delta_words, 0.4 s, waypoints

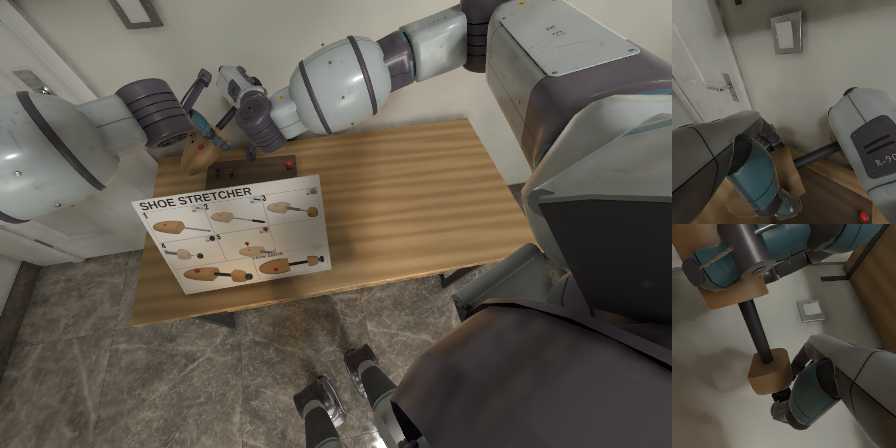R -220 442 643, 15 48 87, -80 -45 39, 15, tips 24 34 154, 23 82 154, 9 56 78. L -320 480 495, 22 92 33, 83 1 -56, 73, tips 20 -10 153, 29 -102 155, 5 -105 155. Base. Camera 749, 0 89 46, 100 0 0

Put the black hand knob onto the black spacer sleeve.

R down 1 near 2 tipaway 1 cw 1 close 15t501511498i501490497m500500500 L up 1 tipaway 0 close 15t503460493i500525496m500516497
